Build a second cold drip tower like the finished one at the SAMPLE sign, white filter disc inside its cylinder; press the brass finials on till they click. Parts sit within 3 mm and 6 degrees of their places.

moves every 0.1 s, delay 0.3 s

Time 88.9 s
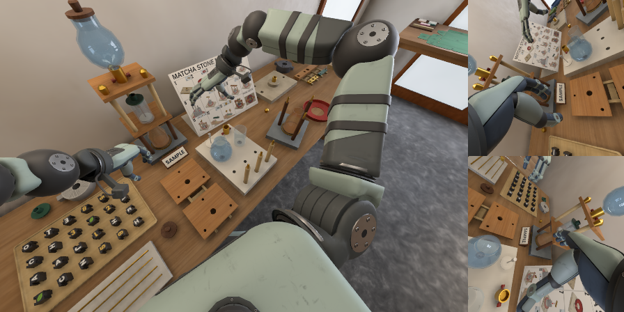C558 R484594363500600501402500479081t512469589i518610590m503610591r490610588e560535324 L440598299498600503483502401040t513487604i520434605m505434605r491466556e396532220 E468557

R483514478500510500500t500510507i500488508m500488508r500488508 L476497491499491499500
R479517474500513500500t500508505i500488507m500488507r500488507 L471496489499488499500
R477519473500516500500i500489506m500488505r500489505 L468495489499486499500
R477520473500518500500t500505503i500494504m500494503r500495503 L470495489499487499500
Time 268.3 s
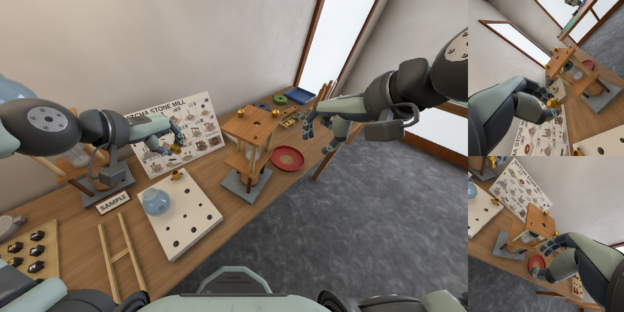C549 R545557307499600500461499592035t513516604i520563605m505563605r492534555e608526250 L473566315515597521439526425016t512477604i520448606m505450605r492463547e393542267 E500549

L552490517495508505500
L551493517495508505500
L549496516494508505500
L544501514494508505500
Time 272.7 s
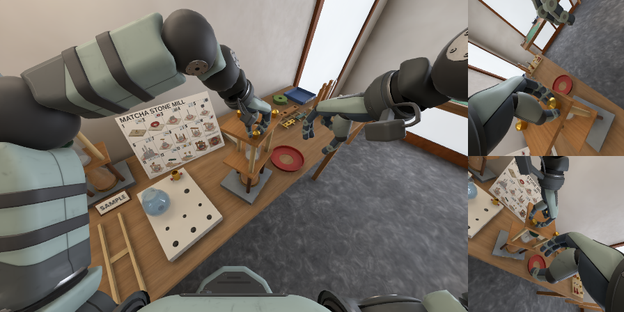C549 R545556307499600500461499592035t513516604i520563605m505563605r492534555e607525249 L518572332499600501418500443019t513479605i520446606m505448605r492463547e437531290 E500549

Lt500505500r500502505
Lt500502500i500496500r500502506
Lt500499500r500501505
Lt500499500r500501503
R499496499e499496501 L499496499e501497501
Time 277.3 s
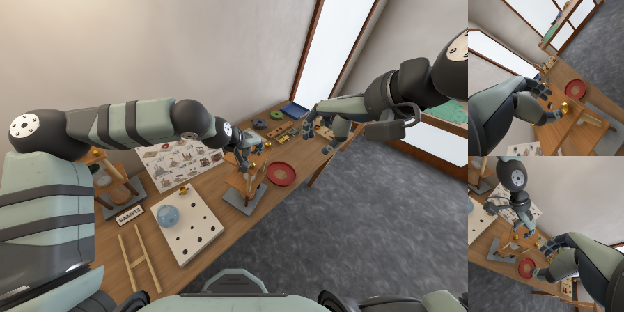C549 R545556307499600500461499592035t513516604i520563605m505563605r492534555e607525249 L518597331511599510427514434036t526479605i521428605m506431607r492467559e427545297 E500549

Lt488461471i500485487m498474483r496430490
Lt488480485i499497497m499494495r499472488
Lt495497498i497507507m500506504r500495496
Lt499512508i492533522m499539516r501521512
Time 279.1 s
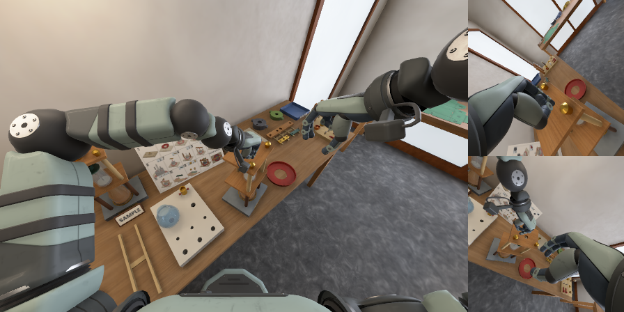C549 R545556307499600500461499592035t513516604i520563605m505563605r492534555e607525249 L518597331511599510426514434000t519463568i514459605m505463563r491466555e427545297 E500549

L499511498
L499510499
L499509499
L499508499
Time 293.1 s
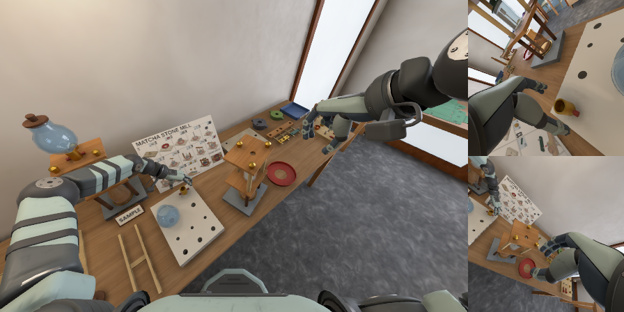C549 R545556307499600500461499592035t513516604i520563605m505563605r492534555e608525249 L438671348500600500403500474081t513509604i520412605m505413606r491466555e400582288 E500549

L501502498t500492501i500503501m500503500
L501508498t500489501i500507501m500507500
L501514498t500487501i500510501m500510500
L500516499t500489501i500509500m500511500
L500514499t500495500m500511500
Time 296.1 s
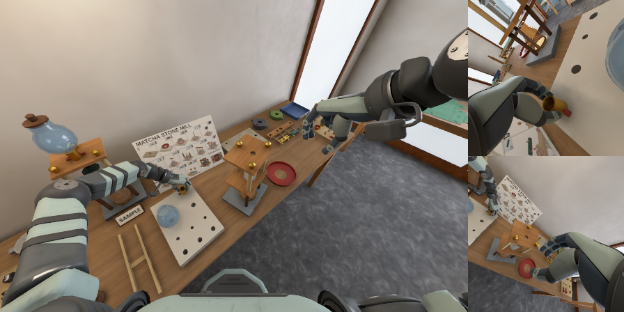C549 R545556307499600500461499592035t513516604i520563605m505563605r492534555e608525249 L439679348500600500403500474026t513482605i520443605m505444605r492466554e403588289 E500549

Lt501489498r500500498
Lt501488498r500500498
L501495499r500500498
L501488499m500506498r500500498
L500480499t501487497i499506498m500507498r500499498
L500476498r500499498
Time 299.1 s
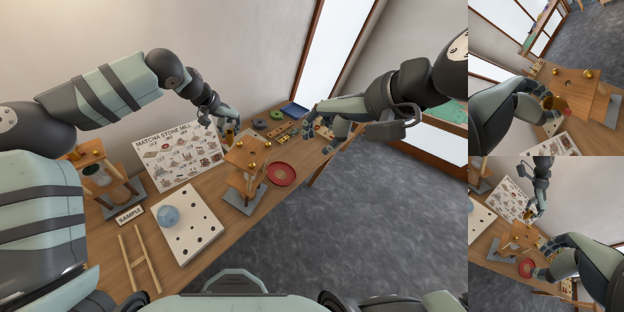C549 R545557307499600500461499592035t513516604i520563605m505563605r492534555e607525249 L505586348499600499411499454025t513481604i520443605m505444605r492464547e433539295 E500549

L514522499501498499500
L503518499
L498511499
L498504498500500500500
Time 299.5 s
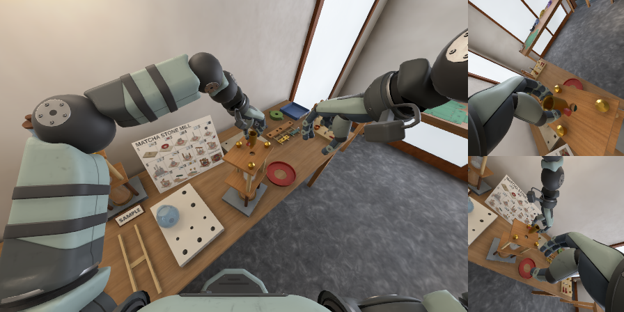C549 R545557307499600500461499592035t513516604i520563605m505563605r492534555e607526249 L520590348499600499413499451025t513481604i520443605m505444605r492464547e442540297 E500549

hold
Lt500486497m500509497
hold
hold
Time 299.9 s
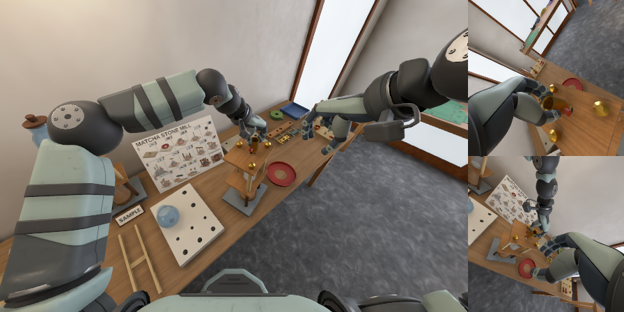C549 R545557307499600500461499592035t513516604i520563605m505563605r492534555e607525249 L521596347500600500414500449025t513481604i520443605m505444605r492464547e442543298 E500549

hold
hold
hold
L497499498
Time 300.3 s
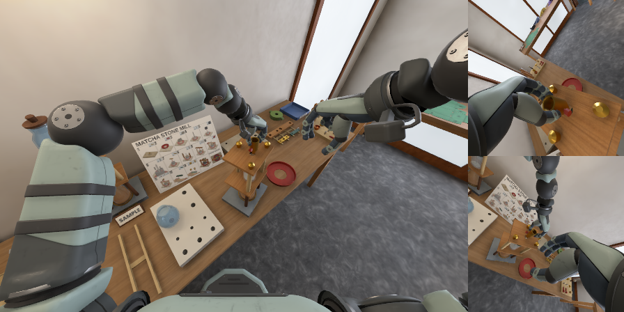C549 R545557307499600500461499592035t513516604i520563605m505563605r492534555e607525249 L521596347500600500414499450025t513481605i520443605m505444605r492464547e442543298 E500549

hold
hold
hold
hold
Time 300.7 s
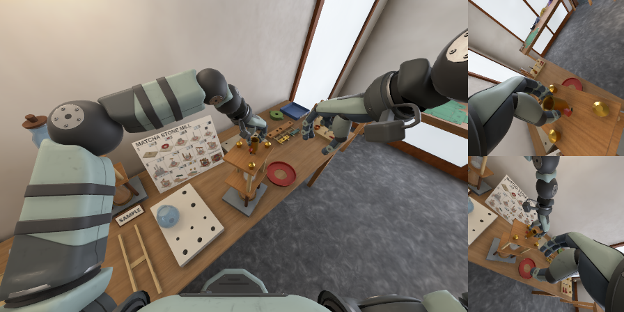C549 R545557307499600500461499592035t513516604i520563605m505563605r492534555e607525249 L521596347500600500414500450025t513481605i520443605m505444605r492464547e441543298 E500549

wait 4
L499499498501499500500
L499500498502499501500
L499500498502499501500
L499501498502498500500
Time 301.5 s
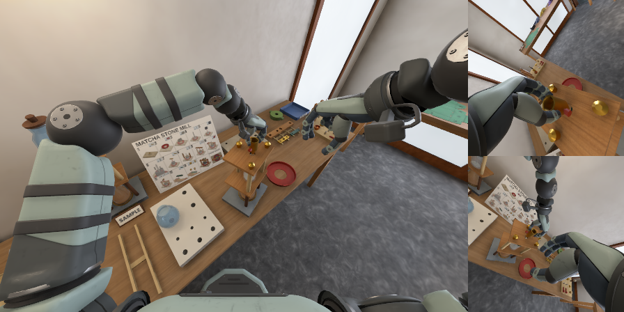C549 R545557307499600500461499592035t513516604i520563605m505563605r492534555e607526249 L521596347500600500414500449025t513481605i520443605m505444605r492464547e441543298 E500549

L499503498i499506499m500509496
L498505498
L498506499
L499506499
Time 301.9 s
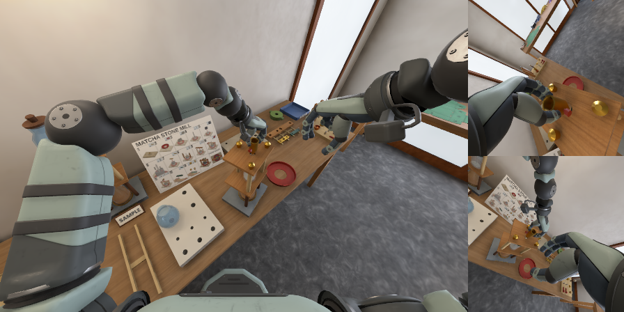C549 R545557307499600500461499592035t513516604i520563605m505563605r492534555e607526249 L521597347499600503415500448025t513481605i520443605m505444605r492464547e441543298 E500549

L499506499
L499507499
L499508499e501508504
L499508499e501509504
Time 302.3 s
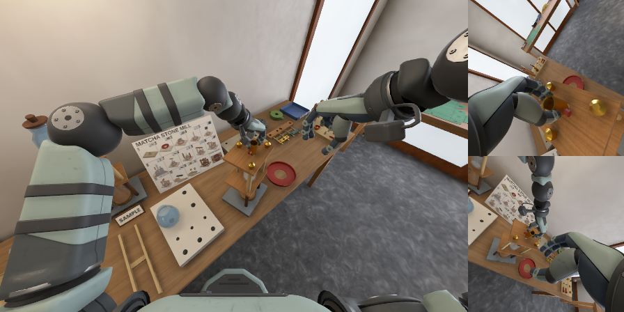C549 R545557307499600500461499592035t513516604i520563605m505563605r492534555e607525249 L521600347499600503415500447025t513482605i520444605m505445605r492464547e441544299 E500549

L499505499
hold
hold
hold
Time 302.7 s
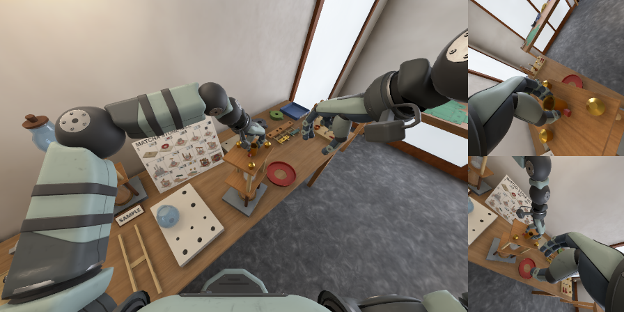C549 R545557307499600500461499592035t513516604i520563605m505563605r492534555e607526249 L521603347499600503415500447025t513482605i520444605m505445605r492464547e441547300 E500549

hold
Lt501492498i500503499m500504498
Lt500499500i500501500m500501500
Lt500501500i500499500m500499500
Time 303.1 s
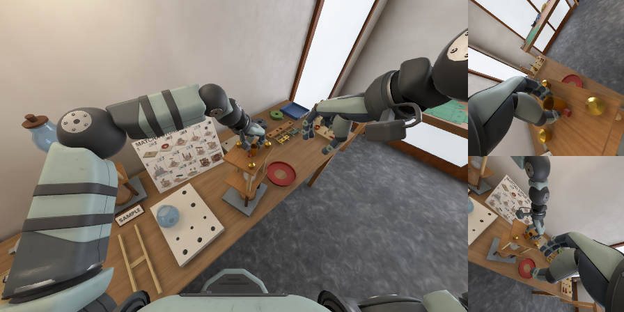C549 R545556307499600500461499592035t513516604i520563605m505563605r492534555e607525249 L521603347499600503415501447025t513482605i520444605m505445605r492464547e441547300 E500549

L499497498
L499492498t500501500i500499500m500499500
L499485498i500498500m500499500
L498479497t500505500i500495500m500495500
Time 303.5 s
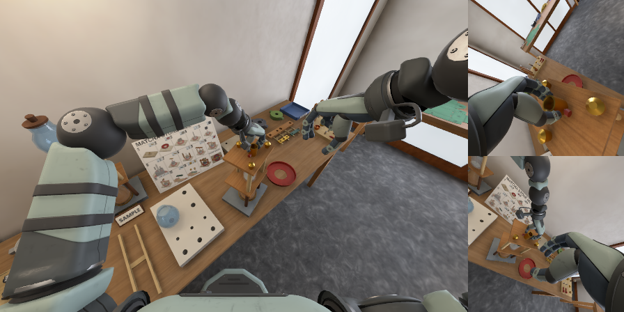C549 R545556307499600500461499592035t513516604i520563605m505563605r492534555e607525249 L521603347499600503415501447028t513483605i520443605m505443605r492464547e440547300 E500549

L495475494500499501500t500507500i500491500m500490500r500501504
L488473487i500491500m500490500
R498500499 L480472479500498500500t500503500r500500505
R494505502500498500500 L472474471499498499500r500501505
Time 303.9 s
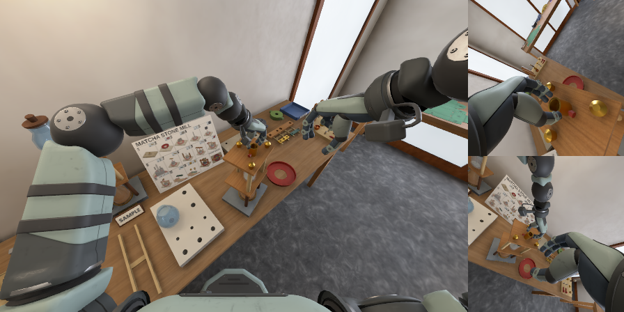C549 R545556307499600500461499592035t513516604i520563605m505563605r492534555e607525249 L521598347499600503415501447031t513485605i520440605m505441605r492464547e441544299 E500549

R490511505501495500500 L468477466499498499500
R486518510501490501500 L466481465499498500500r500501503e465495484
R484523513501486501500 L466483465499497500500
R484526515502484502500 L467484465499497500500
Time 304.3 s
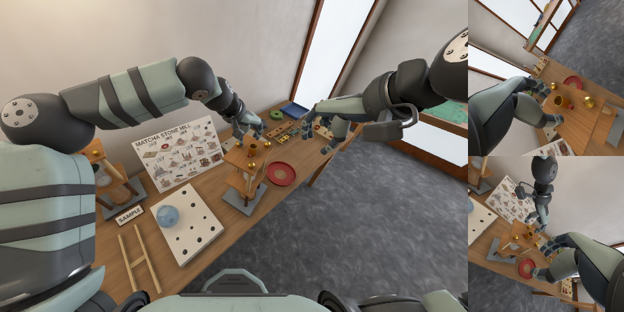C549 R544558308499600501459499591035t513516604i520563605m505563605r492534555e607526251 L512585338499600502417500445046t513490605i520432605m505431605r492465553e428536292 E500549

R484526515502482502500 L467485463499497500500
R484524513502482502500 L468486464499497500500
R484522513502481502500 L470487465499498500500
R485521513502481503500 L475489470499498500500
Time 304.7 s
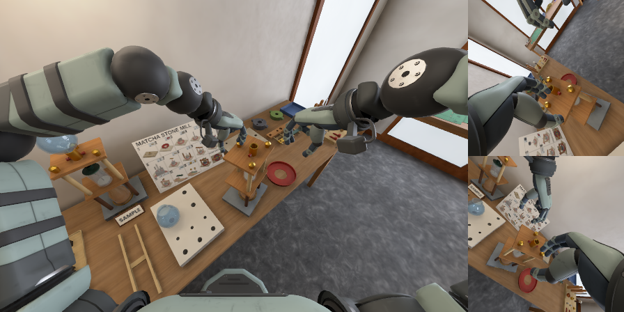C549 R538567313497600502443497582035t513516604i520563605m505563605r492534555e609530256 L500579325499600502419500442046t513490605i520432605m505431605r492466555e417535285 E500549

R485521513502482503500 L480491477
R485522514502482503500 L487493484499499500500
R485523514502481502500 L492495489
R485523514502482502500 L496497495
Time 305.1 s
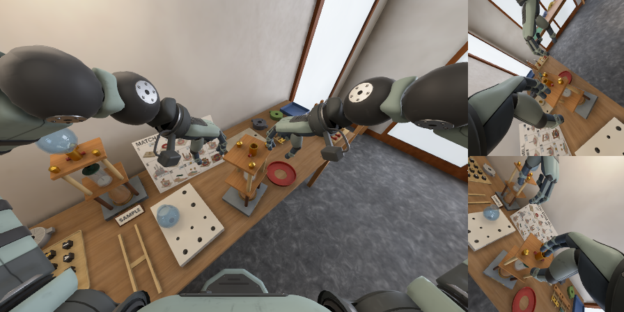C549 R532577320493600503423493563035t513516604i520563605m505563605r492534555e610536264 L487574311499600501421500439046t513490605i520432605m505431605r492466555e405534275 E500549

R485524514502483502500 L498499498
R485523513502485502500
R486520512502488502500
R489515508501492502500
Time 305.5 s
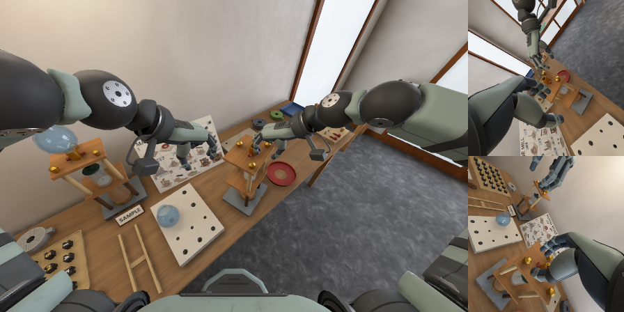C549 R524588327489599503408488537035t513516604i520563605m505563605r492534555e606541275 L483571306499600500422500438046t513490605i520432605m505431605r492466555e401534270 E500549

R493511505500495501500
R496505502
hold
R500499498
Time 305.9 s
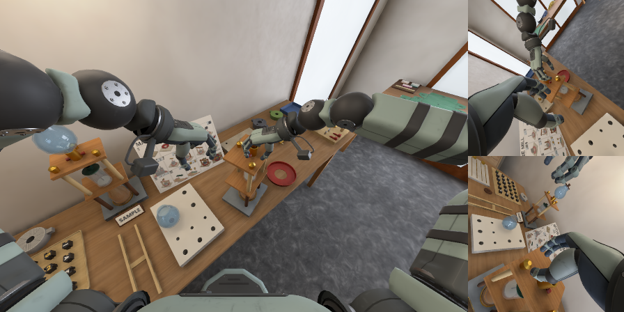C549 R519596332486599503404485522035t513516604i520563605m505563605r492534555e602544281 L483572306499600500422500438046t513490605i520432605m505431605r492466555e401534270 E500549

hold
hold
hold
L501500499
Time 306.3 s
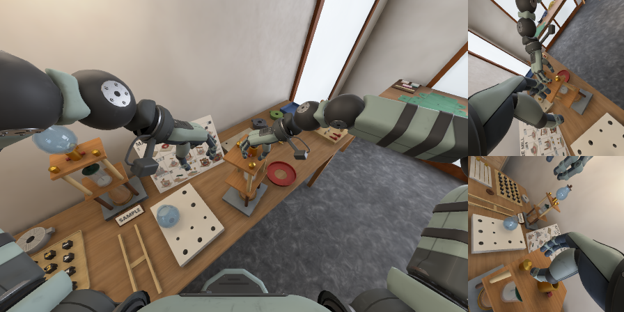C549 R518597332486599503403485521035t513516604i520563605m505563605r492534555e602544282 L483571306499600500422500438046t513490605i520432605m505431605r492466555e401534270 E500549

R499499499 L502500499
hold
hold
L500499498
hold
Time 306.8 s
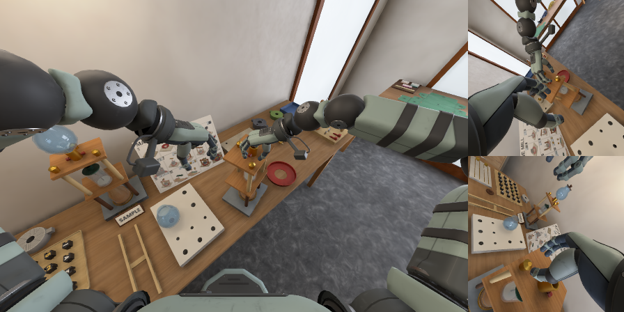C549 R518597332486599503403485521035t513516604i520563605m505563605r492534555e602544282 L483572306499600500422499438046t513490605i520432605m505431605r492466555e401534271 E500549

Rt504502501i500503500
Rt523513499i501518499m501511503r500499506
Rt540531488i502540491m500532501r499507528
Rt541547474i502548481m499551492r496542545
Rt520555463i501538479m498550482r494579527
Rt498545467m499531484r495581499
Rt488528479i500509492m499513490r496552481
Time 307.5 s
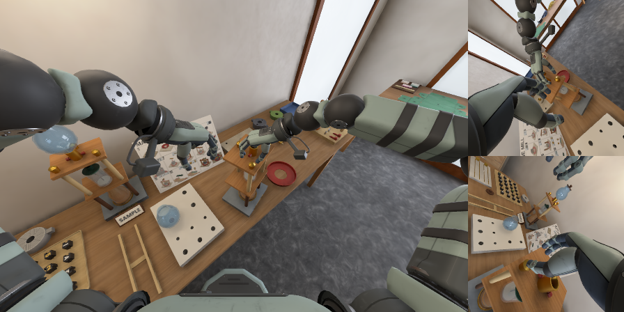C549 R518597332486599503403485521041t543533601i521590603m505583608r491534573e601544282 L483572306499600500422499438046t513490605i520432605m505431605r492466555e402534270 E500549

Rt494510492i499500500m500503498
Rt496497503i495481515m499482511r500498502
Rt494483510i492454524m499442512r502460517
Rt484471511i493433519m501419485r505423502
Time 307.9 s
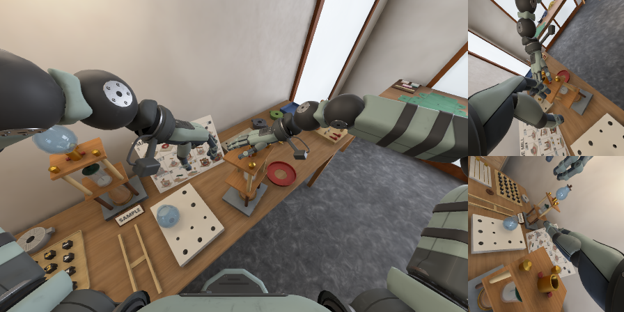C549 R518597332486599503403485521025t552584564i522619583m504623591r485618585e601544282 L483572306499600500422500438046t513490605i520432605m505431605r492466555e402534270 E500549

Rt474463502i498439507m502434461r506423470
Rt474467495i500464499m503468460r504453459
Rt483478494m501493479
Rt491489496i500497499m500499493
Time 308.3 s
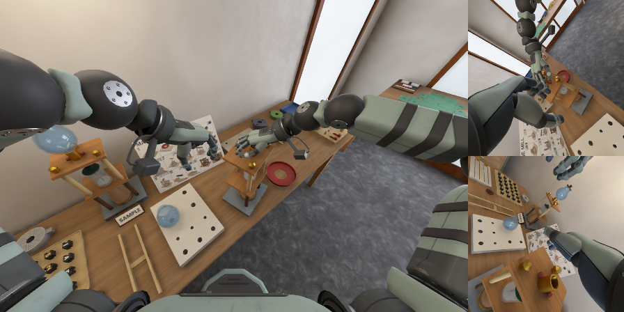C549 R518597332486599503403485521000t541566574i513567608m503553595r489562598e601544282 L483572306499600500422500438046t513490605i520432605m505431605r492466555e402534270 E500549

Rt496496498i500497499r500499494
Rt497498499i500497499r500500495
hold
hold
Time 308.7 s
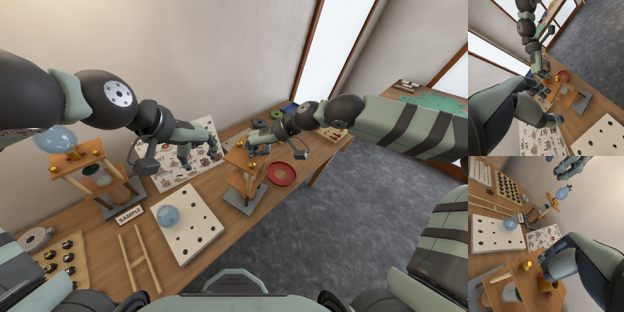C549 R518597332486599503403485521000t520539569i514543606m505537564r491534560e601544282 L483572306499600500422500438046t513490605i520432605m505431605r492466555e402534270 E500549

hold
hold
R501505498
R502511498
R503512498e503509503
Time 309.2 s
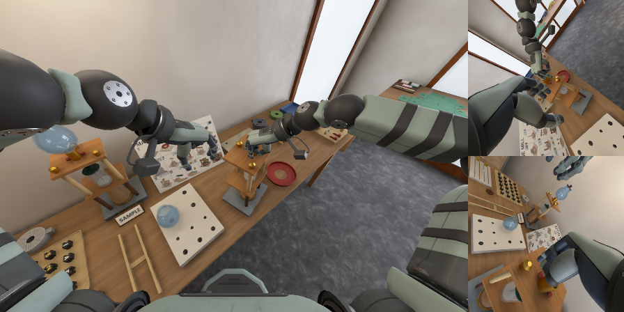C549 R518597332486599503403485521000t517537568i514541605m505536563r491534555e601544282 L483572306499600500422500438046t513490605i520432605m505431605r492466555e402534270 E500549

R502511498 Le501503504
R501510499
R500509499
R500510498i500499500
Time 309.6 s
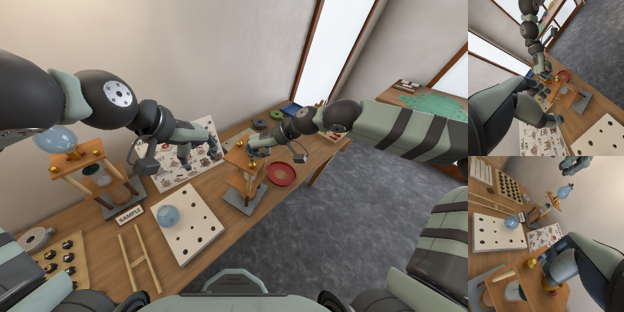C549 R519601332486599503403486521000t517537568i514541605m505536563r491534555e602546283 L483572306499600500422500438046t513490605i520432605m505431605r492466555e402534271 E500549

R501514498
R502517499i500501500
R503519500499500499500i500503501
R503519500i499505502
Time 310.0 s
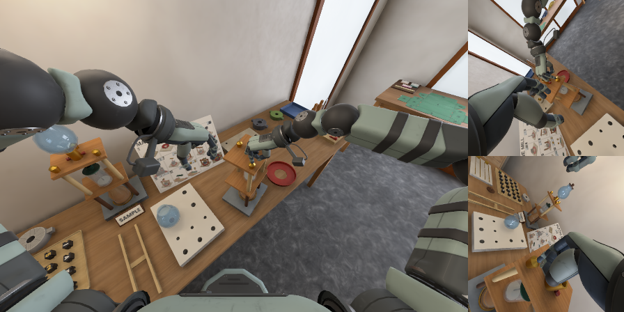C549 R519603332485599504403484521000t517537568i515538604m505536563r491534555e603547284 L483571306499600500422500438046t513490605i520432605m505431605r492466555e402535272 E500549

R503519499i499507502
Ri499506502
hold
Ri499505502
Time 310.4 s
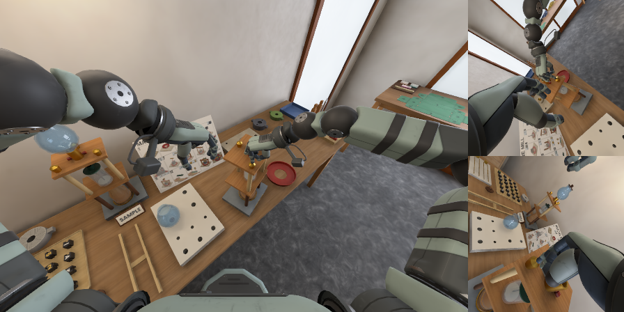C549 R518603334483598505404483520000t517536568i515537603m505536563r491534555e603548285 L483572307499600500422500438046t513490605i520432605m505431605r492466555e402535273 E500549

Ri499506502
Ri499507503
Ri498509503
R505519498i498511504
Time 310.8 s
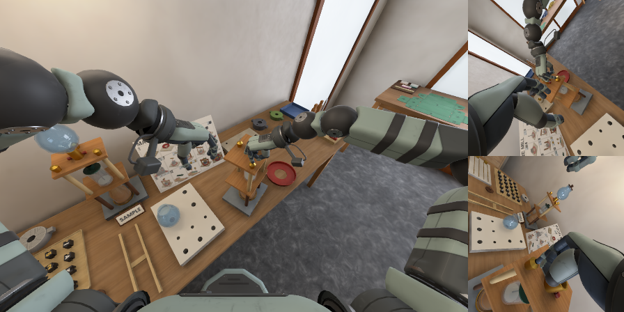C549 R518603334484599505404483520000t517537568i515535602m505536563r491534555e603548285 L483572307499600500422500438046t513490605i520432605m505431605r492466555e402535273 E500549

R506519498i498510504
Ri498509503
R503519498i498509503
R501520497i498510503
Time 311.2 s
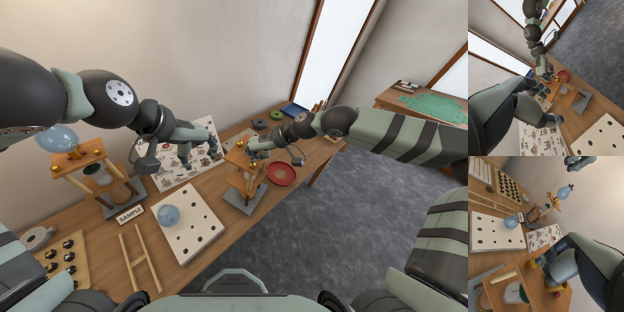C549 R518603333484599505404483520000t517536568i515537603m505536563r491534555e603548285 L483571307499600500422500438046t513490605i520432605m505431605r492466555e402535273 E500549

R500520498
R500520499
R501520501
Ri499507501
